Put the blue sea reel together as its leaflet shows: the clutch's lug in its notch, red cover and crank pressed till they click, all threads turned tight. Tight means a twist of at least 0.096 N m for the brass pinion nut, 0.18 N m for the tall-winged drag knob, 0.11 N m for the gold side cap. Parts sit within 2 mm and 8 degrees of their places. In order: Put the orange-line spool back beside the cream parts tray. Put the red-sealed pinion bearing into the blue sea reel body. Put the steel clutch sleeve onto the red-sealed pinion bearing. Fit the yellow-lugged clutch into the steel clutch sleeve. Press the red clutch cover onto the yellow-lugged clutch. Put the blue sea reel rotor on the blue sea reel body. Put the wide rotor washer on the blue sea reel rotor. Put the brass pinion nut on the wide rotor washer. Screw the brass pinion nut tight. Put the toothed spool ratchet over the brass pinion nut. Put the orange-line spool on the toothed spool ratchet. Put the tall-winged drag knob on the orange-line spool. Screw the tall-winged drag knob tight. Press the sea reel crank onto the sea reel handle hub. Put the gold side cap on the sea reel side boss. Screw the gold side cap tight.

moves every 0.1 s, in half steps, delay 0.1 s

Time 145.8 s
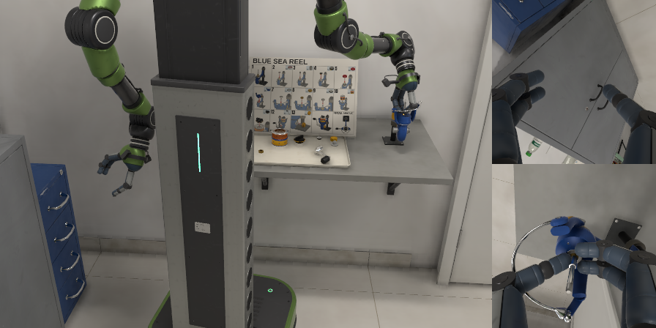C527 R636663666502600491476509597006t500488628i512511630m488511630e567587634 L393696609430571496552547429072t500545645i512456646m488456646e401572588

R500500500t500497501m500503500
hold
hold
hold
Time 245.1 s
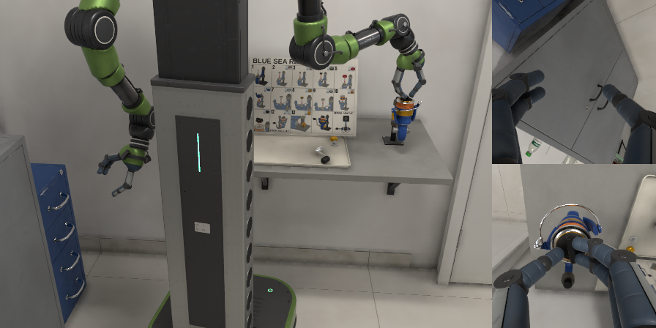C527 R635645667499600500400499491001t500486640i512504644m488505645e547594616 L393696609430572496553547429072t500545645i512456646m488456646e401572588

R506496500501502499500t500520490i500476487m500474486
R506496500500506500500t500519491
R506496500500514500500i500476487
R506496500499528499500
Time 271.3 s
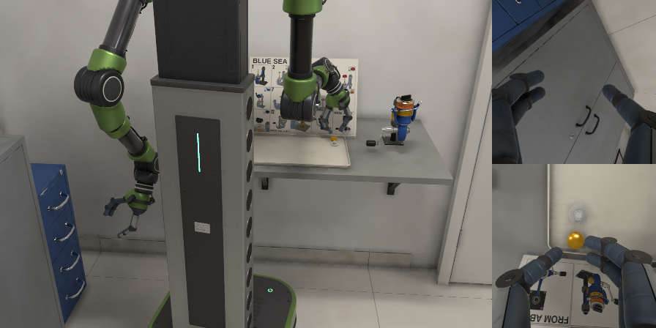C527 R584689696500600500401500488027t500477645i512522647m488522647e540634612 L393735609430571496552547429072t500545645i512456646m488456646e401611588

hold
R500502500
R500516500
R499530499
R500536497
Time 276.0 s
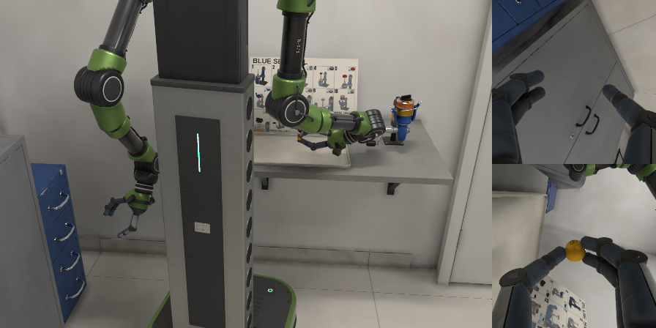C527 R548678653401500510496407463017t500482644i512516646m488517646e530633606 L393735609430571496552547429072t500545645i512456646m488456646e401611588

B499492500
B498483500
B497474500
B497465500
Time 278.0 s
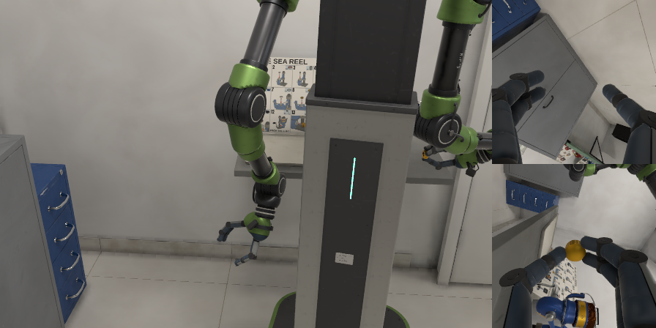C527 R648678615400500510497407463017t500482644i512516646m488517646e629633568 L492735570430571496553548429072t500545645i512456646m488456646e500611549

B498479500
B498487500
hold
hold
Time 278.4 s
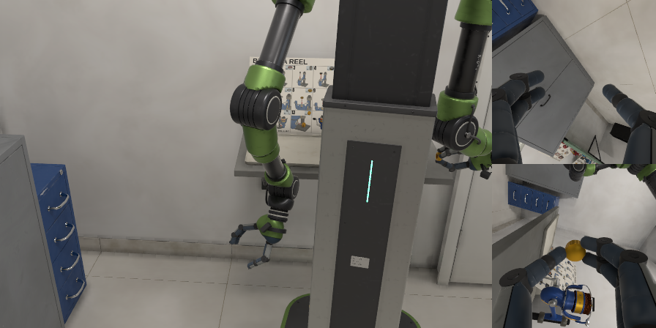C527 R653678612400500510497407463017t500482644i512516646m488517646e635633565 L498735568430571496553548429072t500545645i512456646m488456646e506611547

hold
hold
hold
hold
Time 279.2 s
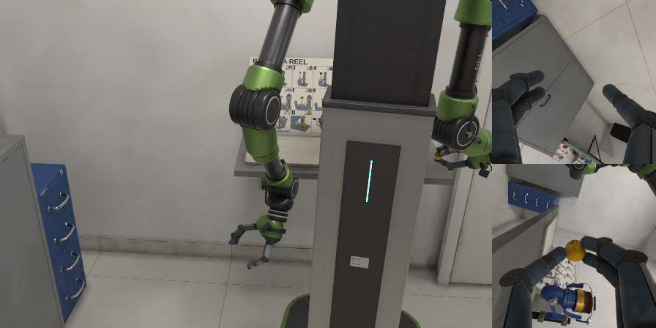C527 R653678617400500509497407463017t500482644i512516646m488517646e637633566 L498735568430572496553547429072t500545645i512456646m488456646e506611547

R516500597
R519500615500502500500
R519500627
R516500629
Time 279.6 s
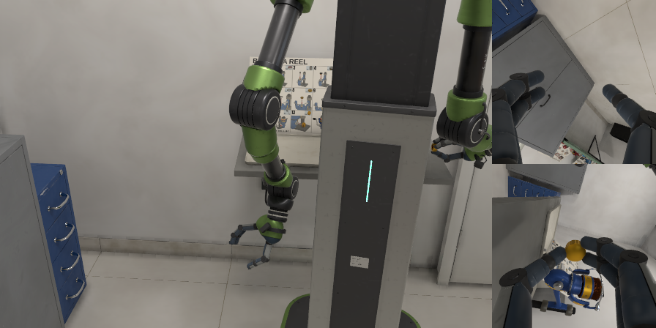C527 R656678635400500509497407463017t500482644i512516646m488517646e647633573 L498735568430571496553547429072t500545645i512456646m488456646e506611547

R510500626
R505500618
R497498603
R491498585
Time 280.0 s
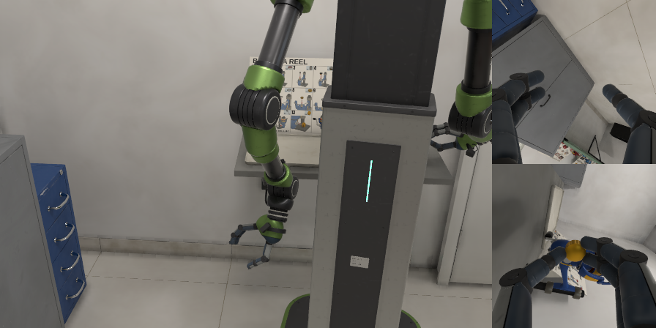C527 R657678655400499509497407463017t500482644i512516646m488517646e657631584 L498735568430571496553547429072t500545645i512456646m488456646e506611547

R487500560
R486500540
hold
hold
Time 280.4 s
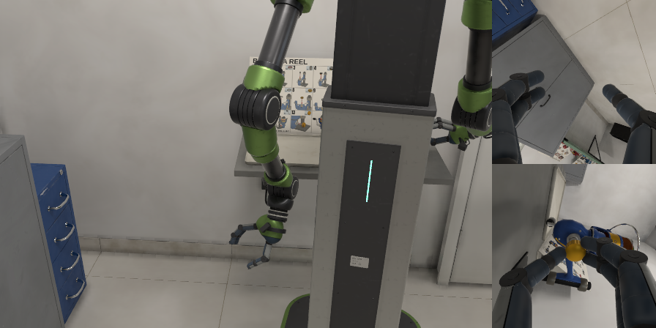C527 R655678663400500510497407463017t500482644i512516646m488517646e659630589 L498735568430571496553547429072t500545645i512456646m488456646e506611547

R499498501501502499500
hold
hold
hold
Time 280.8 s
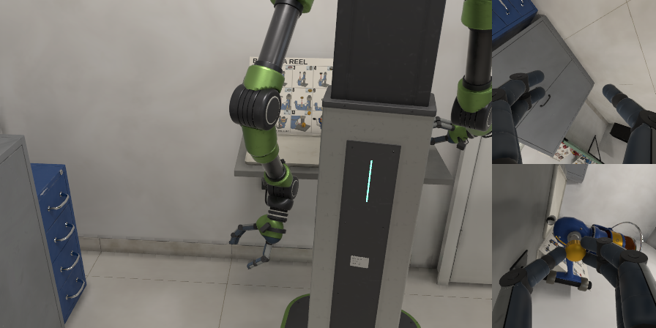C527 R654678664401500510496407463017t500482644i512516646m488517646e659630588 L498735568430571496553547429072t500545645i512456646m488456646e506611547

R491502502501496507500
R481504503501492513500
R474504505500490511500
R471500504t500505499i500496500m500493498
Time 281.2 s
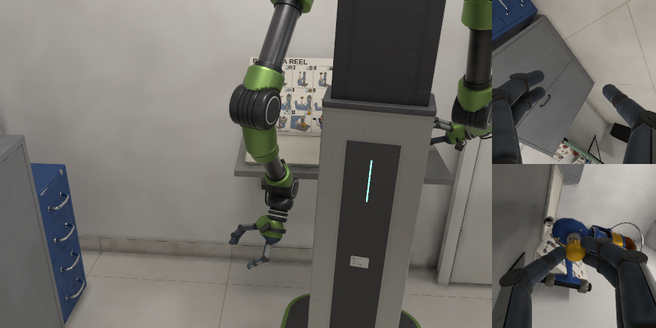C527 R652678664400495507502407462017t500482644i512516646m488517646e660630591 L498735568430571496553547429072t500545645i512456646m488456646e506611547

R473500503
R477500502
R483500499
R487498501
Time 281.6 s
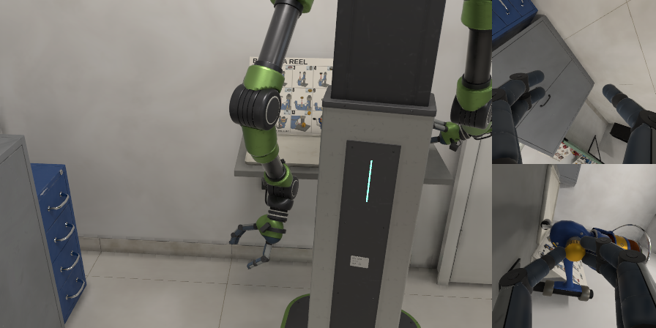C527 R648679664400494506503407463017t500482645i512516647m488516646e659630591 L498735568430571496553547429072t500545645i512456646m488456646e506611547

R490498501
R491500502
R492500500
R493500501
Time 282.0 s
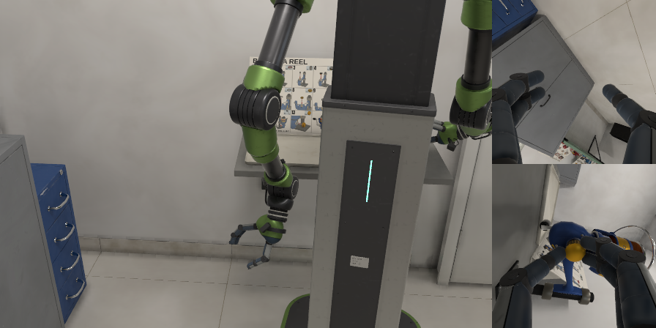C527 R646678665400494506503407463017t500482645i512516647m488516646e658630590 L498735568430571496553547429072t500545645i512456646m488456646e506611547

R494500500
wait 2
Rt500503499i500498499m500497499
Rt500499500i500499500m500499500
Rt500498500i500501500m500501500
Rt500497500i500503500m500503500
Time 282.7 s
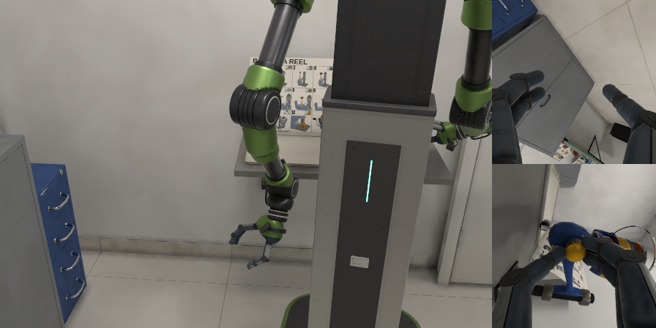C527 R646678665400494506503407463019t500481645i512517647m488518647e658630590 L498735568430571496553547429072t500545645i512456646m488456646e506611547

Rt500497500i500504500m500503500
Ri500503500
Rt500499500m500502500
Rm500501500
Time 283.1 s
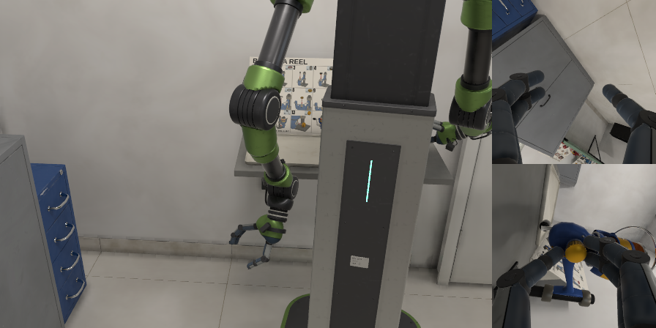C527 R646679665400494506503407463025t500478645i512521647m488521647e658630590 L498735568430571496553547429072t500545645i512456646m488456646e506611547

R501498499
R504498499
R511500498
R524500497
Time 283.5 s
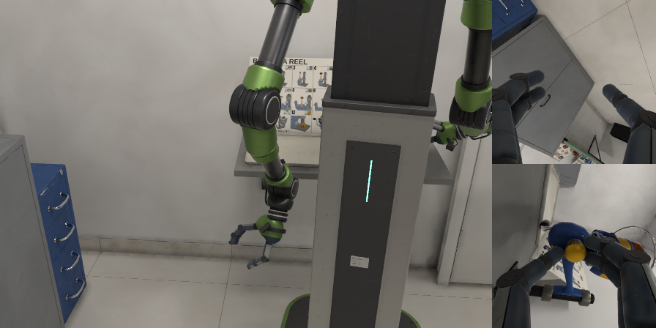C527 R646678665400494506503407463025t500478645i512521647m488521647e658630590 L498735568430571496553547429072t500545645i512456646m488456646e506611547

R533500494i500501500
R538500495m500501500
R533500494
Rt500499501
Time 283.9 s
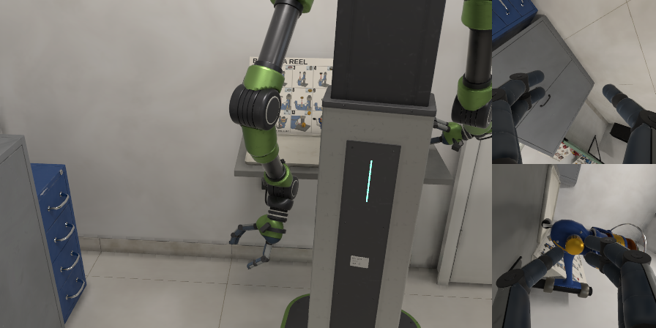C527 R652679664400494506503407463026t500478645i512522647m488521647e661629592 L498735568430571496553547429072t500545645i512456646m488456646e506611547

hold
R503498500t500499500i500500499
hold
hold
R502486493513502496500t500496500i500504500m500504500
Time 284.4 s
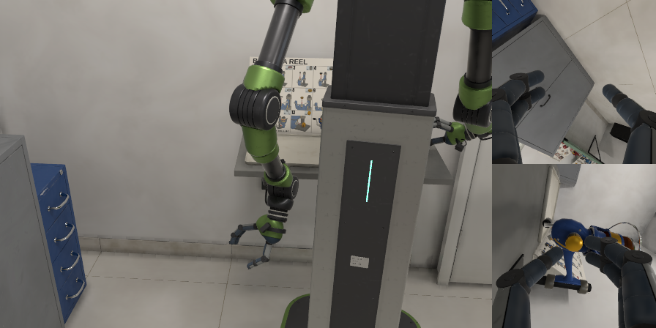C527 R653678664400494506503407463027t500477645i512522646m488522647e661629592 L498735568430571496553547429072t500545645i512456646m488456646e506611547

R503474486526506493500t500488500i500512500m500512500
R498462474540508488500t500482500i500518500m500518500
R492458464549510485500t500486500
R485460454554510485500
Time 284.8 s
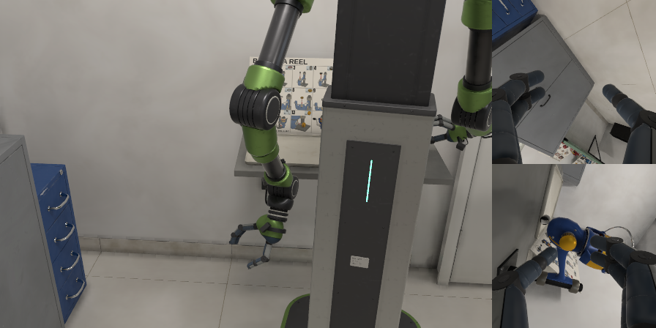C527 R653674661400499509496416446058t500462645i512537647m488537647e656632584 L498735568430571496553547429072t500545645i512456646m488456646e506611547

R479466451554510485500
R474476454550510487500
R469484460542508489500
R467492473527506494500
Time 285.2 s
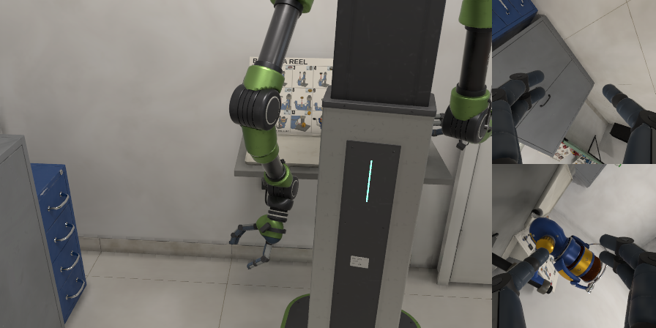C527 R650669654401504514487434426063t500459645i512540646m488540647e645634571 L498735568430571496553547429072t500545645i512456646m488456646e506611547

R468496486
R475500499
R481500506
R489498518
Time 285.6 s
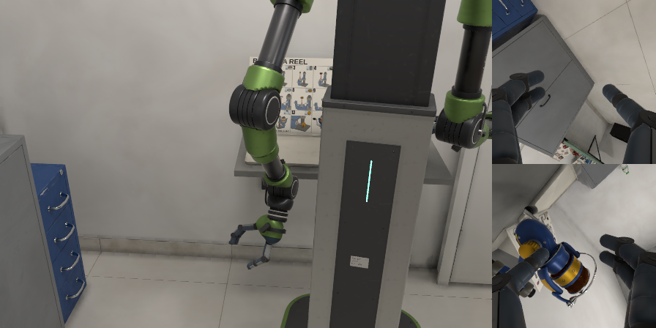C527 R645669652401504516484441421063t500459645i512540646m488540647e641634567 L498735568430571496553547429072t500545645i512456646m488456646e506611547

R497492530
R503496536
R504502540t500495500
R504514534t500492501
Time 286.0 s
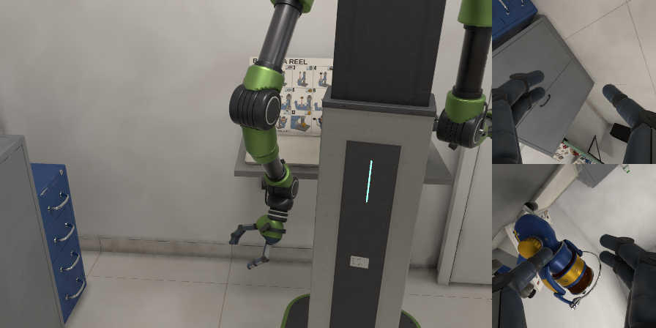C527 R645668655401504516485441421056t500466645i512540646m488540647e644634570 L498735568430571496553547429072t500545645i512456646m488456646e506611547

R502524526t500488501
R500534511t500486501
R497542497t500484501
R497544481t500484501
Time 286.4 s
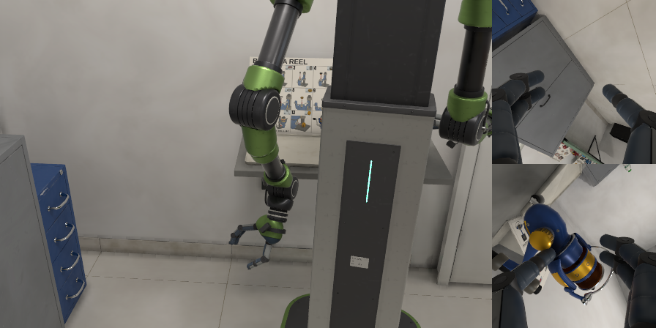C527 R645669660401503517484443420058t500464645i512540646m488540647e646633573 L498735568430572496553547429072t500545645i512456646m488456646e506611547

R494540467t500490500
R496518466t500499500
R494504467t500502500
R496490471t500504500
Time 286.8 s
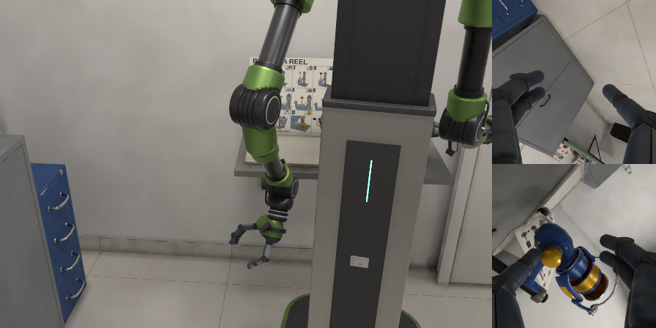C527 R645675656401503517485441421074t500449646i512540646m488540647e644634570 L498735568430571496553547429072t500545645i512456646m488456646e506611547

R497478479t500507500
R498468489t500510500
R500460500t500512500
R504458516506500500500t500515500
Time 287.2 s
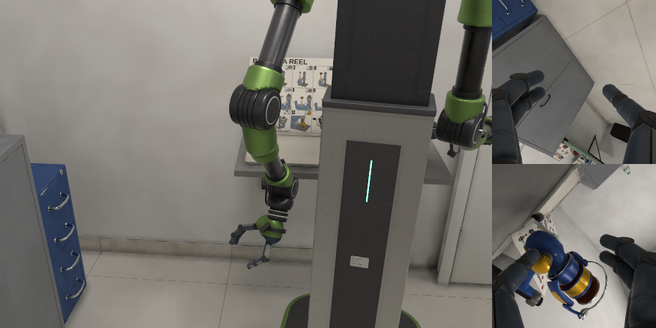C527 R644674652401504516485439422075t500448645i512540646m488540647e642634567 L498735568430571496553547429072t500545645i512456646m488456646e506611547

R504458531t500515500
R506466548t500510500
R501496540t500502500
R503504530t500499500
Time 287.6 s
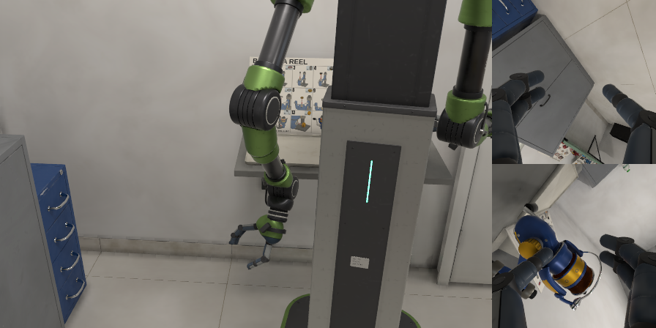C527 R644668656401504516485440421056t500467645i512540646m488540647e644633570 L498735568430572496553547429072t500545645i512456646m488456646e506611547

Rt500494501
Rt500491501
Rt500489501
R500504500t500488501
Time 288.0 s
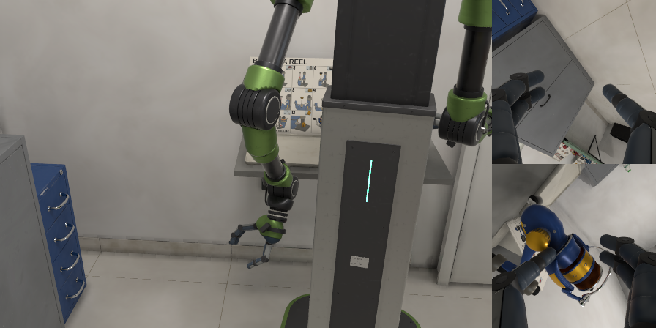C527 R645668659401504516485441420055t500467645i512540646m488540647e645634571 L498735568430571496553547429072t500545645i512456646m488456646e506611547

Rt500488500
Rt500489500
Rt500490500
hold
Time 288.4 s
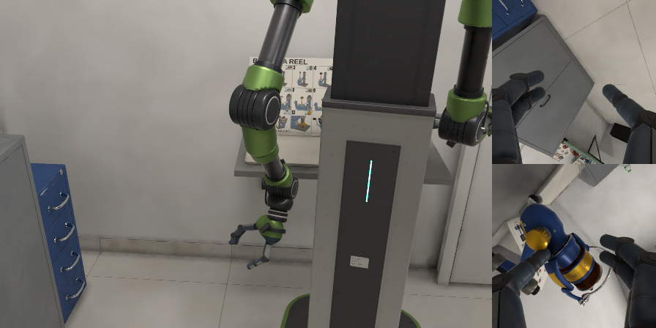C527 R645668659401503517485442420064t500459645i512540646m488540647e645634571 L498735568430572496553547429072t500545645i512456646m488456646e506611547

hold
R500512500t500497500
R501520504t500499500
R500530503t500501500
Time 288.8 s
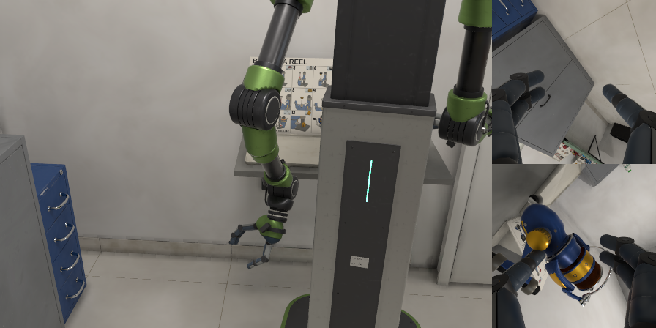C527 R645668659401503517485442420069t500454646i512540646m488540647e645634572 L498735568430572496553547429072t500545645i512456646m488456646e506611547

R499534496t500502500
R498534483t500504500
R497530473t500505500
R494520467t500507500
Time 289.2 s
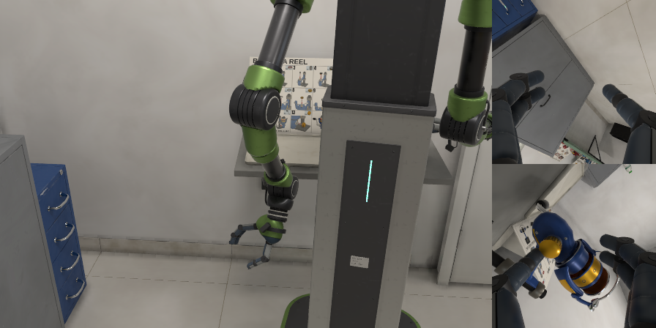C527 R645673659401503517484442420070t500452645i512540646m488540647e646634572 L498735568430571496553547429072t500545645i512456646m488456646e506611547

R494508464t500508500
R494492467t500510500
R496478471t500511500
R497466481t500513500
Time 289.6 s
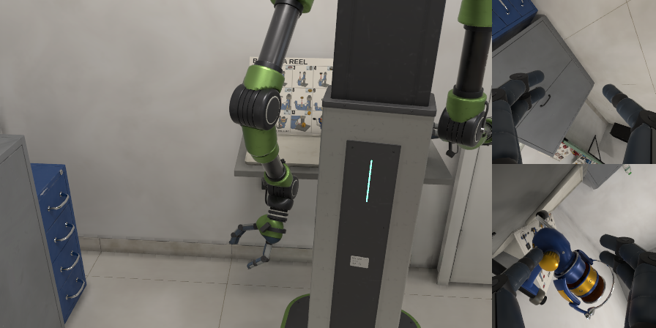C527 R644675654401504517484441421071t500451646i512540646m488540647e643634569 L498735568430571496553547429072t500545645i512456646m488456646e506611547

R499458496t500514499
R501458513t500511499
R502466528
R503486533t500497500
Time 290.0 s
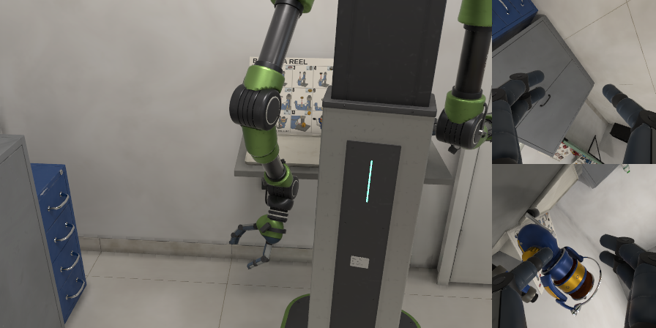C527 R644669653401504517484441421057t500466645i512540646m488540647e642633568 L498735567430571496553547429072t500545645i512456646m488456646e506611547

R506498536t500493501
R506510530t500492501
R505520523t500489501
R501532510t500487501
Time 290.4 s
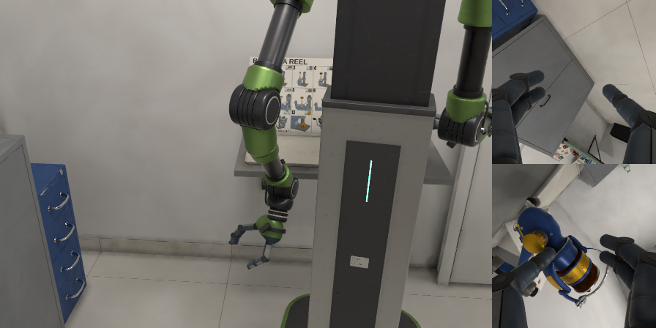C527 R645668658401503516485442420054t500469644i512540646m488540647e645633571 L498735568430572496553547429072t500545645i512456646m488456646e506611547

R500540500t500484501
R495544486t500483501
R494546470t500485500
R494526464
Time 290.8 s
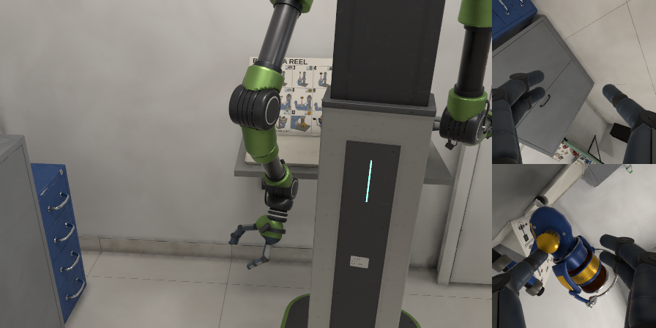C527 R644673659401503516485442420071t500451646i512540646m488540647e645634572 L498735568430572496553547429072t500545645i512456646m488456646e506611547

R496508466t500501500
R497500476t500503500
Rt500506500
Rt500508500
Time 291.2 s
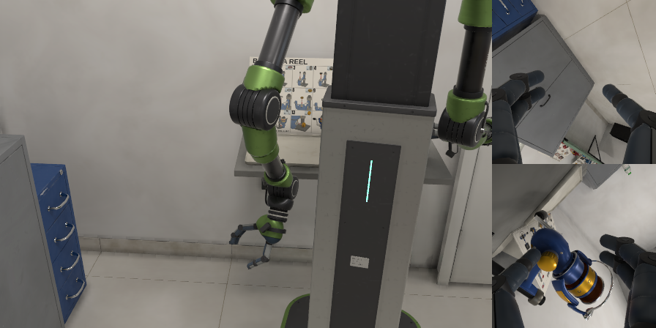C527 R644675654401504517484441421074t500449645i512540646m488540647e643634569 L498735568430571496553547429072t500545645i512456646m488456646e506611547

Rt500510500
Rt500511500
Rt500511500
Rt500511500
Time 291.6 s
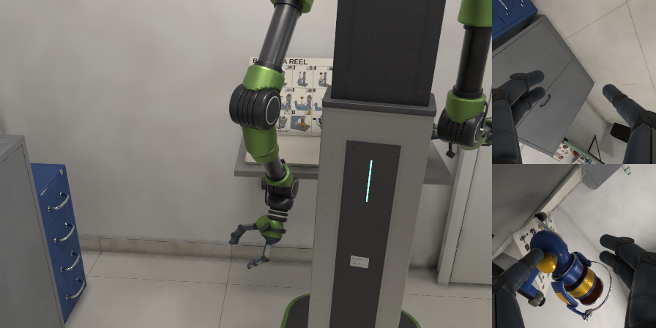C527 R644676654401504516485441421069t500454645i512540646m488540647e643634569 L498735568430571496553547429072t500545645i512456646m488456646e506611547

Rt500510500
Rt500509500
hold
R499494499
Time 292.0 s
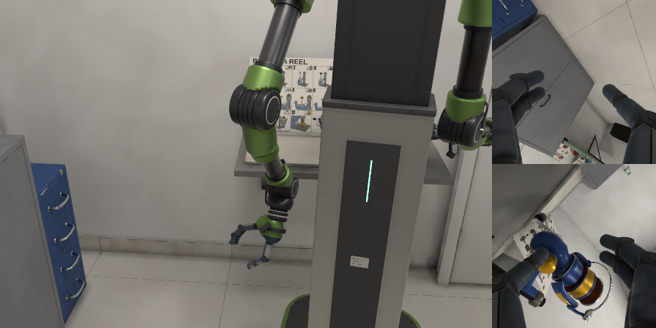C527 R644676654401504516485440421062t500461646i512540646m488540647e643634569 L498735568430571496553547429072t500545645i512456646m488456646e506611547

R499492499
R499488496t500502500
R499486496t500501500
R497484494t500498500
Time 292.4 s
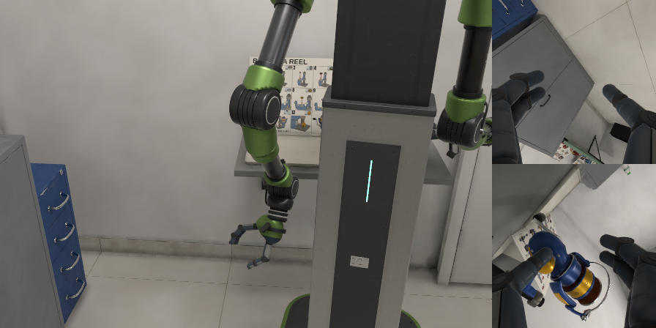C527 R644675653401504516484440421058t500465645i512540646m488540647e643634568 L498735568430571496553547429072t500545645i512456646m488456646e506611547

R499484496t500497500
R499484499t500495500
R500484503t500495500
R501484504t500494500
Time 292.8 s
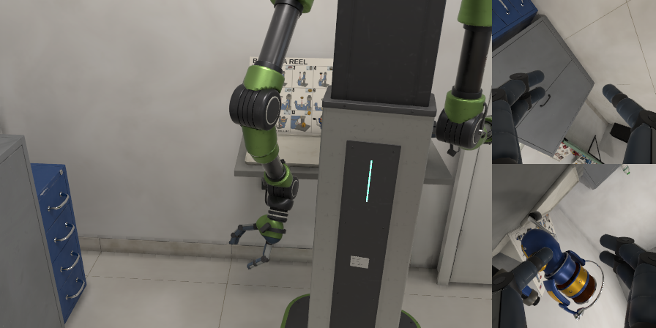C527 R644672652401504516485441421059t500464645i512540646m488540647e642633567 L498735568430571496553547429072t500545645i512456646m488456646e506611547

R501484507t500493500
R501486507t500492500
R501488510
R501490513t500492500
